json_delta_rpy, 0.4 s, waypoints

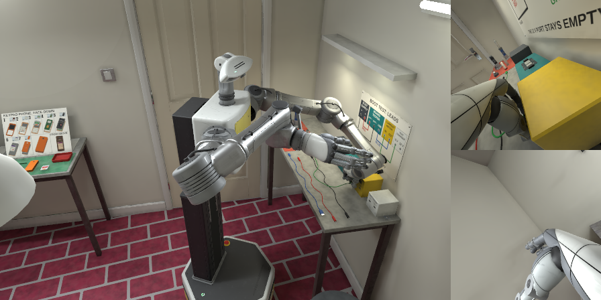R 551 -280 1398, 89 42 -19, 44 -89 12, 104, tips 9 -10 133, 25 112 135, 7 113 135, -11 113 131. L 607 296 837, 3 12 -99, 47 -88 -9, 0, tips 19 -43 121, 19 -66 122, 7 -49 68, -11 -47 60. Base. Camera 487 -1119 1894, -32 78 -53, 94 35 -5

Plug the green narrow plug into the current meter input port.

{"right": {"position": {"x": 1.3, "y": 0.9, "z": -0.4}, "rotation": {"roll": -0.1, "pitch": 0.0, "yaw": 0.0}}, "left": {"position": {"x": 5.6, "y": 2.9, "z": -0.8}, "rotation": {"roll": 0.0, "pitch": -0.1, "yaw": 0.0}, "thumb": {"thumb_x": 4.1, "thumb_y": -17.3, "thumb_z": -7.5}, "index": {"index_x": 3.7, "index_y": 17.2, "index_z": -8.7}, "middle": {"middle_x": 0.0, "middle_y": 0.0, "middle_z": -0.1}, "ring": {"ring_x": 0.0, "ring_y": 0.0, "ring_z": -0.1}}, "base": {"forward": 0.1, "left": 0.1, "turn_left": 0.0}}
